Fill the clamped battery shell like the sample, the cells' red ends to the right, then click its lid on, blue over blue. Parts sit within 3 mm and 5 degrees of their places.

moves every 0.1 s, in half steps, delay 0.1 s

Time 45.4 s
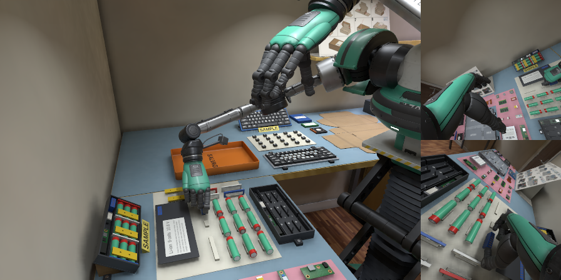C524 R491624413500600501519501402028t516517607i516576608m506544574r490540566l478539559e552562479 L531527365500600500590500543096t515512623i521394624m504394625r487393622l472396602e603524323

hold
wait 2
Rt500505500i501495500
hold
Rt500505500i500495500
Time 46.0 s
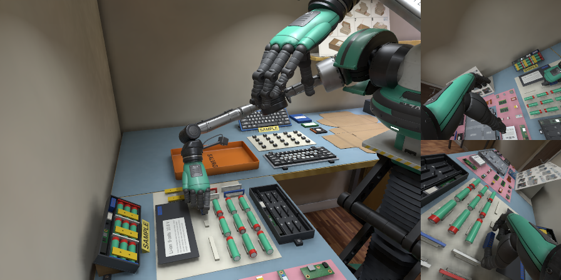C524 R491624413500600501519501402024t516519607i517574608m506544574r490540566l478539559e552562479 L531527365500600500590500543096t515512623i521394624m504394625r487393622l472396602e603524323

Rt500501500i500495500
Rt500499499i500498499
Rt500502499i501496498m500500498r500501498l501500498
R500496500m500500497r500500497
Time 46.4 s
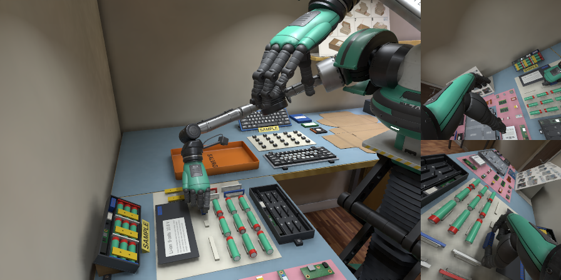C524 R491624413500600501519501402022t516520606i517570608m506544574r490540566l478539559e552562479 L531527365500600500590500543096t515512623i521394624m504394625r487393622l472396602e603524323

R502486501t501505499i501495499m500500497r500500497l501500497
R510470503t501505498m500500497r500500497
R526456510t500506498i501493498m500500497r500500497l500500498
R553456520m500500497r500500497l500500498e516486574
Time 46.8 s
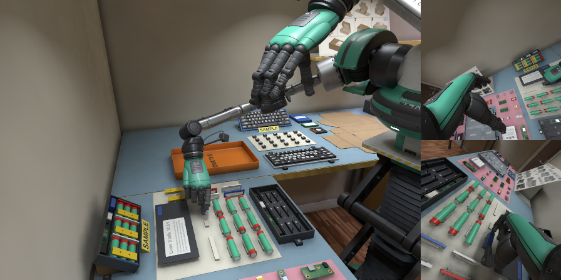C524 R492620413500600501519501402021t517521607i517571608m506544570r490540562l479539556e552561480 L531527365501600500590500543096t515512623i521394624m504394625r487393622l472396602e603524323

R585466531e530484596
R609478539501498498500m500500497r500500497l501501498e543480609
R622482540
R622488540m500500497r500501498l500501498
